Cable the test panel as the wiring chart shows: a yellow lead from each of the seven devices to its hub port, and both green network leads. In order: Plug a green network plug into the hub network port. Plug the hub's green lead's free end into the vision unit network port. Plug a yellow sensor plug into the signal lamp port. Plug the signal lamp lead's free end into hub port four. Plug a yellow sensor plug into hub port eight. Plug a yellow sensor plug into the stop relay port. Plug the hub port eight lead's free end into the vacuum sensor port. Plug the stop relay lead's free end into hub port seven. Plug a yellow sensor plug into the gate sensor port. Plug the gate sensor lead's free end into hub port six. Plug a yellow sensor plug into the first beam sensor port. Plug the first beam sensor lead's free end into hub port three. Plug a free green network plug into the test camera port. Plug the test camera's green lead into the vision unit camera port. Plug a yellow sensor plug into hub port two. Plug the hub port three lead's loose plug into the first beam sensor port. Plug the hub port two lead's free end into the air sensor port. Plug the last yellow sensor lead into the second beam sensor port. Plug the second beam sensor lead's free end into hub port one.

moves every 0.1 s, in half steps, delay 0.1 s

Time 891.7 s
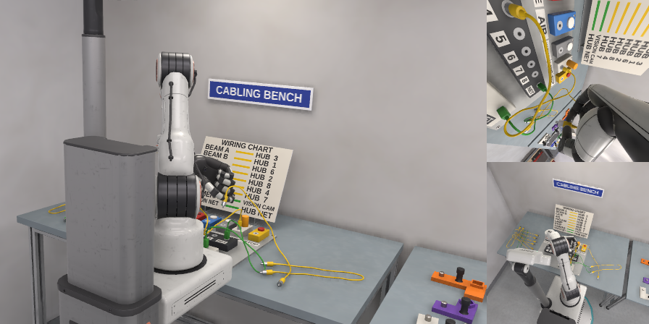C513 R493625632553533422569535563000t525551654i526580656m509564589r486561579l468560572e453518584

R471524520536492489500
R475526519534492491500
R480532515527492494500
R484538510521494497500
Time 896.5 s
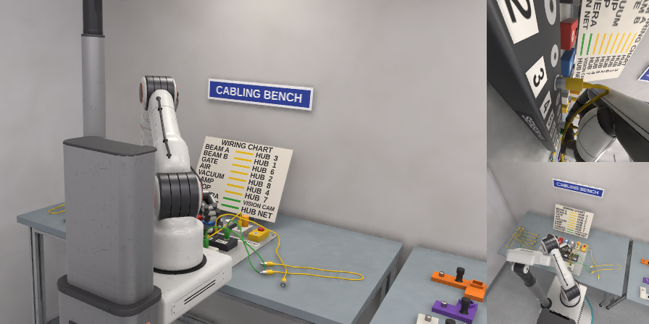C513 R487658645569549447565491576000t519551654i526580657m509564589r485562579l469560571e439536602

hold
Rt508523488i505478486r500500501l500500501
Rt507516492i503485491m500500503r500498503l501498503
Rt506502498i501500497m500498509r500498504l501498504
R505508497t505491501i499510499m500496512r501495510l502497510
Rt505490502i499512500m500499511r500497511l501498506
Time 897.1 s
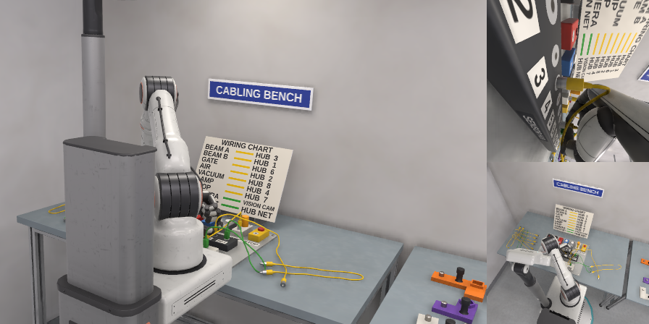C513 R487659645569549447565491576000t522550653i526581655m509562595r485560583l469558575e440536602

Rt502490502i498512501m500500507
Rt500496500i499504501r500501504l500500502
Rt500500499m500500503r500500502
Ri500498500l501500502
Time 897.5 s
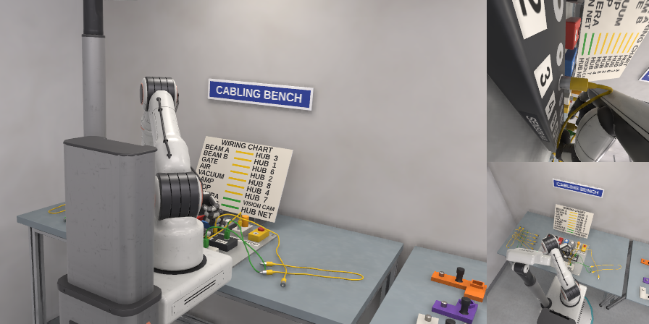C513 R487659645569548446565492576015t525540655i524593656m509561604r486557593l469556582e440537603

R500498498r500500501l501500502
R500496498i500499500
R500494498l500500502
R500494498
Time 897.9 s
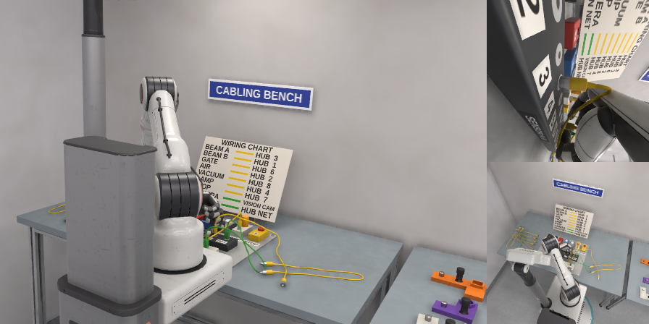C513 R487659645569548446565492576014t525542654i524592657m509561606r486557594l470556584e439536602

R498494500
R493490503
R487484508
R482478513
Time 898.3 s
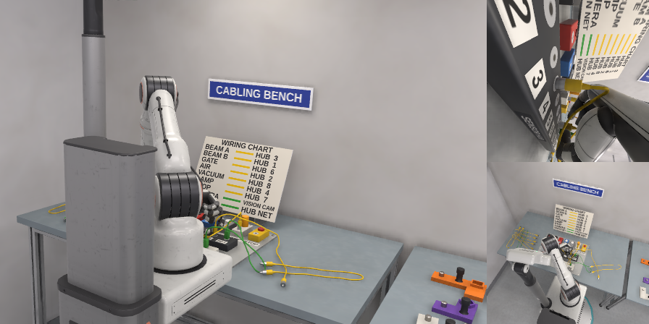C513 R486657645569548446565492576013t525542654i524592657m509561606r486557594l469556585e439536602

R480464515
R482448513
R487430508
R489422506
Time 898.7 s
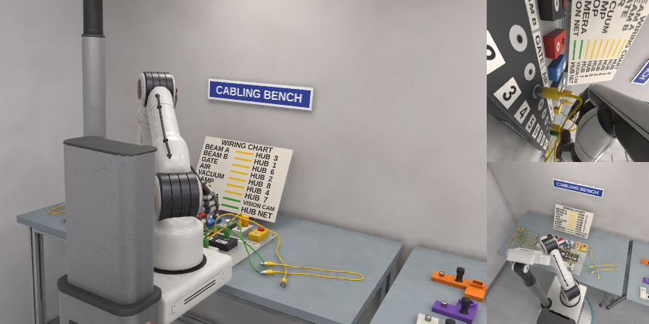C513 R482648649569548446565492576013t525542654i524592657m509561606r486557594l469556585e439533599

R493436505
R496458501
R500480500
hold
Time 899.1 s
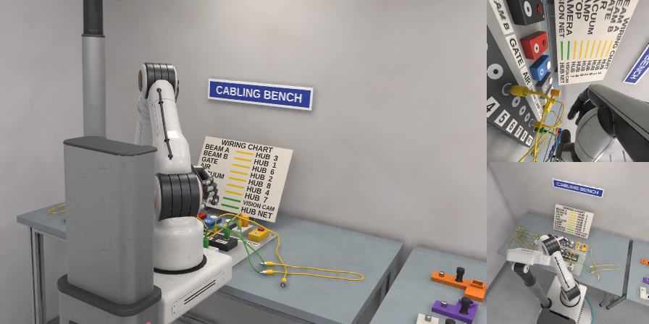C513 R480636650569549446565492576013t525542654i524592657m509561606r486557594l469556585e441526592

hold
hold
R511496510502498502500t499494501i499505500
R523496522505496505500t498488504i498511503
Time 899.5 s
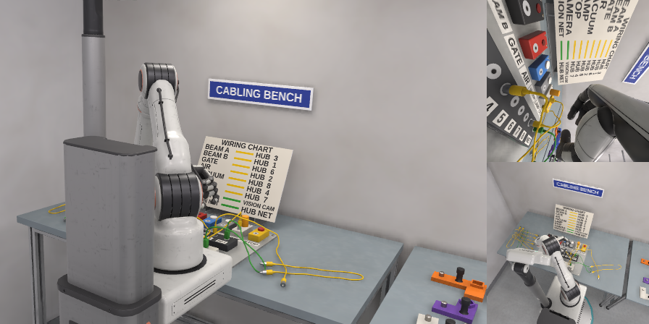C513 R480636650569548446565492576014t525542654i524592657m509561606r486557594l469556585e441526592

R539492538511494510500t494485513i497515513
R553490554516490513500t497485519i498511518
R569484567520488515500
R580480574524486518500t501495508i500504506
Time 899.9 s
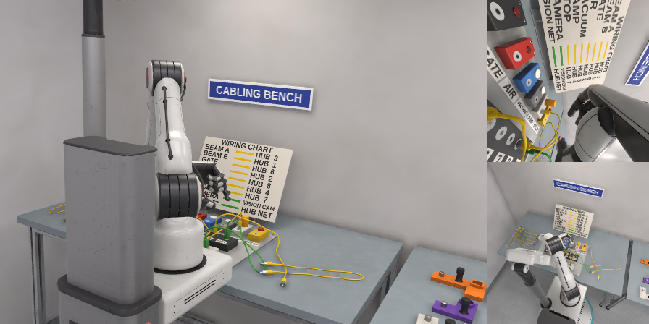C513 R490635661568557454561490578041t520523671i521609673m509562606r486557594l469556585e446524591

R584476575525484520500
R585472569527482520500t500496501
R584468561528482518500t501500499
R581468552526484518500
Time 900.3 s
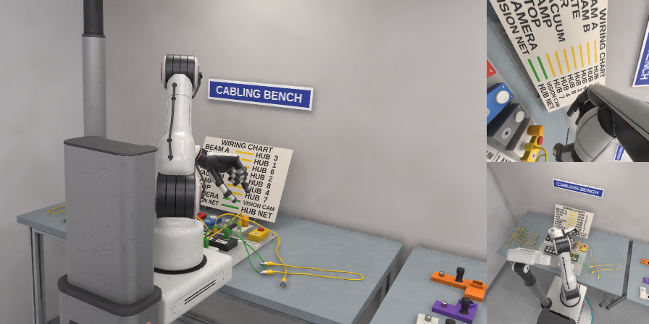C513 R508631678563573472555485582046t521519676i521612676m509562606r486557594l469556585e457520587

R578468544526484518500t500502500
R576470535524484518500
R573472525522484517500
R570474516522484517500
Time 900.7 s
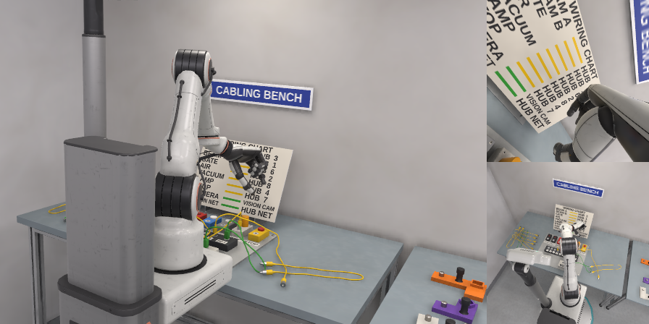C513 R524625688554583490548478585045t521521676i521612676m509562606r486557594l469556585e466516581

R566476508520484517500
R561480499515484518500
R560486489512484518500
R556492480508484515500
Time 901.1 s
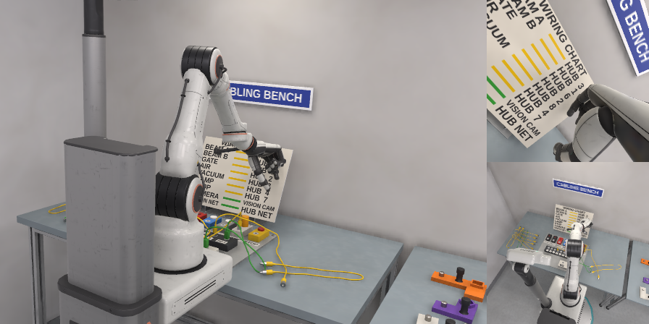C513 R538621691543590506541475587045t521521676i521612676m509562606r486557594l469556585e473513574

R551496471504482515500
R548500463500480512500
R543506456498478512500
R540510449498478512500
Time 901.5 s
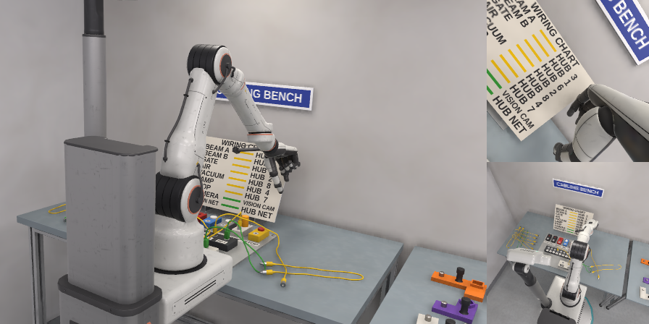C513 R548622685533594512531477592045t521521676i521612676m509562606r486557594l469556585e478512569

R535512442498480516500
R529516438497482518500
R522522431497484520500
R515526423497486524500
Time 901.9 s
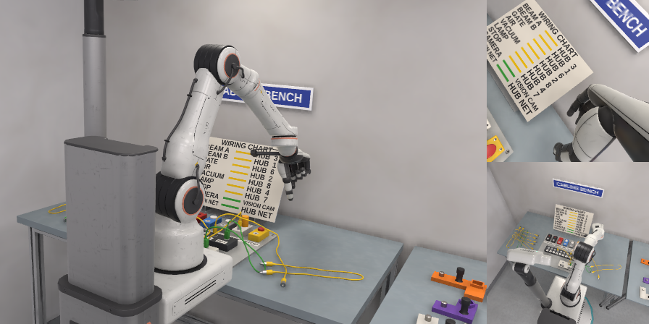C513 R554626673520597514518482597045t521521676i521612676m509562606r486557594l469556585e483512565

R508528418496490528500
R502528415495492532500
R495528408495492534500
R492526404495492534500
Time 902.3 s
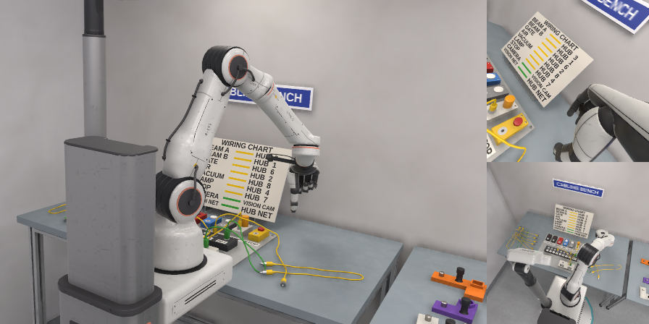C513 R555632655499599513513487598045t521521676i521612676m509562606r486557594l469556585e489512561

R485524399493492535500
R481520396493492535500
R475518393492492537500
R473516395492492537500
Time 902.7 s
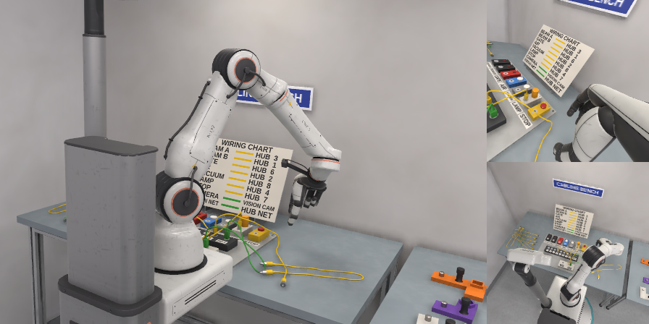C513 R550637633474596509510493599045t521521676i521612676m509562606r486557594l469556585e496514557

R472522403493492533500
R473530419494492527500
R478540442493494521500
R483548463494496515500
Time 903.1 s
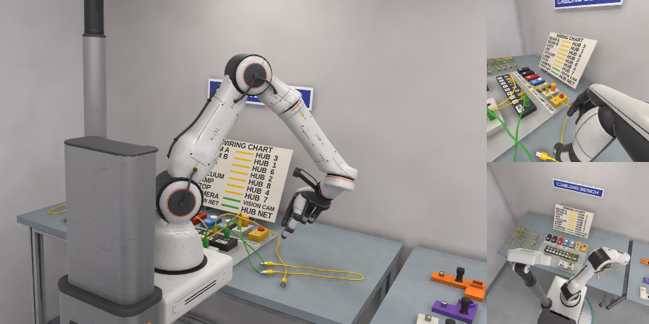C513 R543641613453588505506498600045t521521676i521612676m509562606r486557594l469556585e503516553

R487556482497498508500
R489558494
R490550499
R490538499
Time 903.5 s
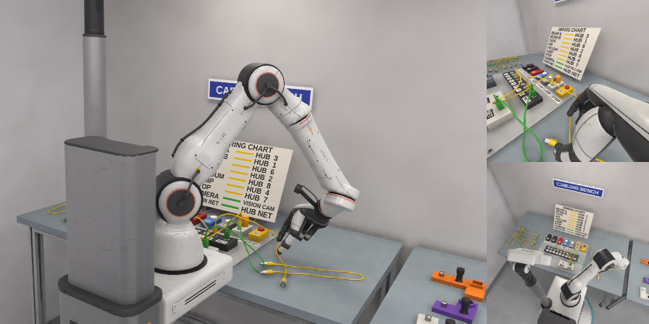C513 R540653609448586503505500600045t521521676i521612676m509562606r486557594l469556585e511522554

R492524499
R494516499
hold
R498500500
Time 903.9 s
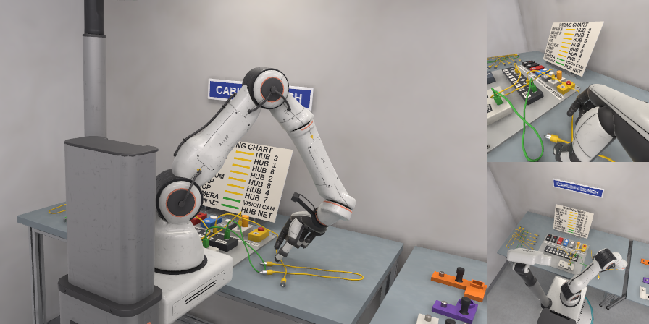C513 R539659609448586502505500600045t521521676i521612676m509562606r486557594l469556585e515524555

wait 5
R498500500
hold
hold
R498498500
hold
R492502499500498500500
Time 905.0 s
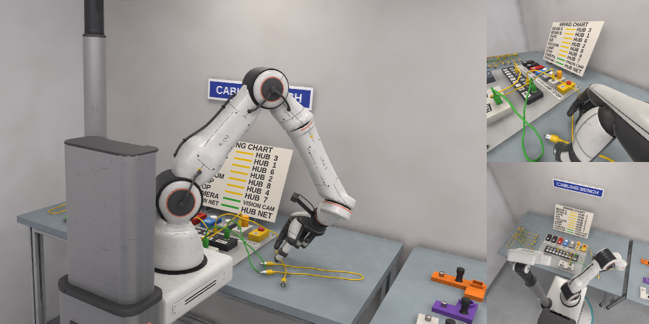C513 R538659609449586502505500600045t521521676i521612676m509562606r486557594l469556585e515524555

R482508499500496500500
R474518498500494500500
R470526498500492500500
R474528496
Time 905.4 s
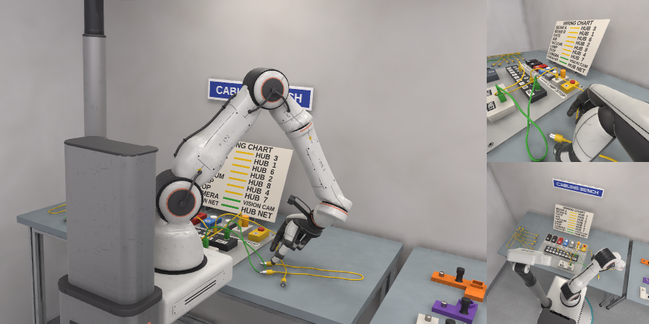C513 R535662609449586500501500600045t521521676i521612676m509562606r486557594l469556585e515525556

R487524492500498500500
R497514481
R500506472
R500500472t498500499
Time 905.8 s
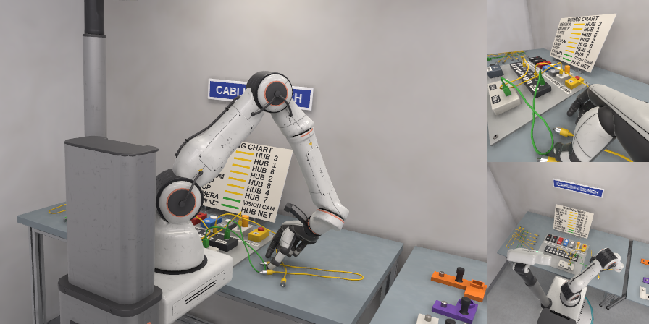C513 R532666606448586499499500600044t522522676i521612676m509562606r486557594l469556585e517527557

R500500476
R498500484t497498499
Rt496498500
hold
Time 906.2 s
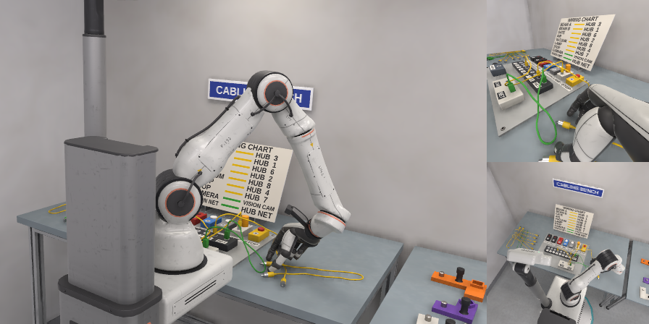C513 R532666602448586500500500600043t521523675i521612676m509562606r486557594l469556585e517526555

hold
R498496500t500498500i500498497
R500490500t501502495i501493487
R500482502t503508487i502489481
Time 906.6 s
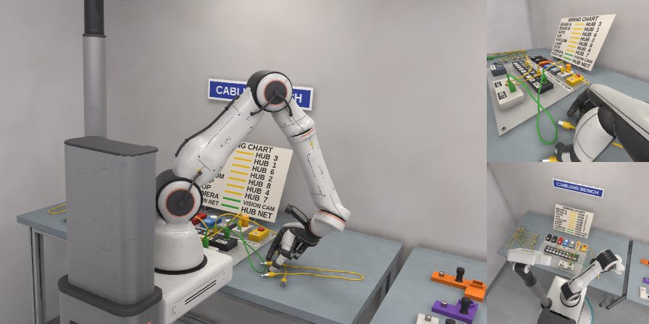C513 R532666602448586499499501600043t520522675i521610674m509562606r486557594l469556585e517526555

R499480504t503510481i502490485
R499486504i502490493
R501492504t501507493i501491499
R503498505t501510498i501495500
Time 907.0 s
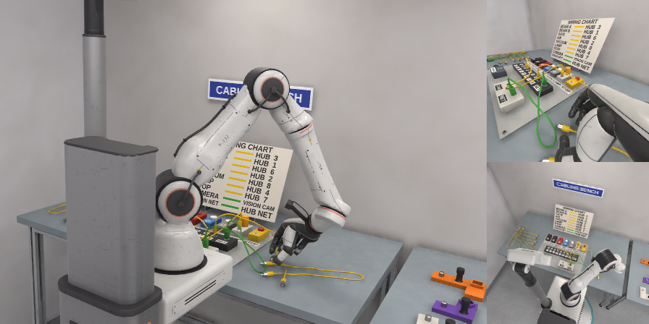C513 R533663603449586499499500600025t524533656i524596656m509562606r486557594l469556585e515524554

R503502505i500497500
R502504502i500498500
R502504502t499495499i500497499m500500499r500500499
R502504502t500496499i501495498m500500497r500500497l501500497
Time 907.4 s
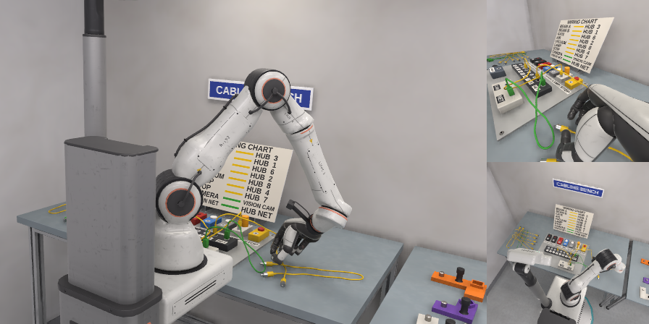C513 R533663604448586499499500600013t524542655i524591657m509562606r486557594l469556585e516525555

R501502504t500502500i500499500m500501500r500500499l501500500
R501502504t500503500i500499500m500500501
R502502502t500503501i499502501r500500502
R502502500t500502500i500501500r500500501
